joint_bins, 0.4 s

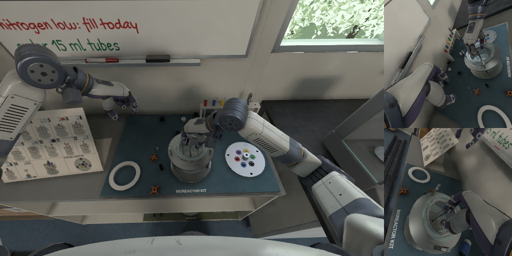R joints 44 30 -52 120 56 -77 9, 443 -2 966, -3 6 -100, 49 87 4, 26, tips 15 27 124, 24 68 125, 6 68 125, -10 41 65, -22 39 59. L joints 48 56 -26 121 82 -87 1, 472 217 1096, 1 0 -100, -65 76 -1, 21, tips 14 -22 124, 15 -72 126, 6 -44 74, -10 -40 66, -22 -39 60. Torso joints 732. Base. Head 0 50. Camera 127 0 1439, 64 0 -77, 0 -100 0

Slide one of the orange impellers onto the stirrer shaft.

133 127 130 130 132 122 131 66 128 128 128 128 128 128 128 128 128 128 127 128 128 128 128 124 128 128 128 127 131 125 56 128 128 128 128 128 128 128 128 128 128 128 128 128 128 128 128 128 128 128 128 128
